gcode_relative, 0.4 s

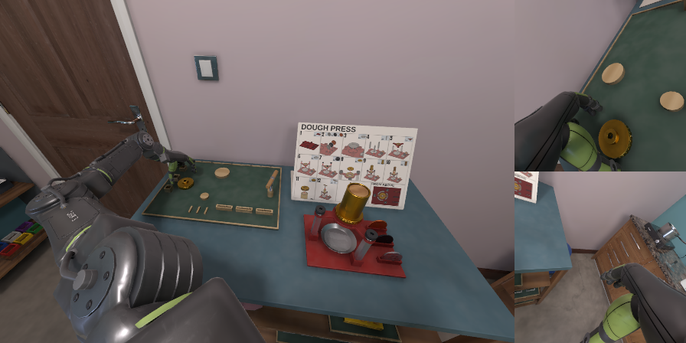R 422 -294 252, 0 0 -100, 100 0 0, 96, tips 15 -12 123, 21 106 124, 4 106 125, -13 107 122, -28 104 102. L 235 751 57, -1 0 -100, -98 -21 1, 86, tips 16 4 124, 24 -97 125, 6 -98 125, -10 -40 66, -22 -39 59. Base. Head 51 38. Camera 75 69 574, 50 61 -62, 77 -63 0

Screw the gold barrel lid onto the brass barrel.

T2 G91 G1 X-0.1 Y-0.5 Z-17.5 A0.0 B0.0 C0.0 S75.6
T2 M100 (thumb) -1.1 -4.9 0.0
T2 M100 (index) 0.0 5.2 0.0
T2 M100 (middle) 0.0 6.2 -0.5
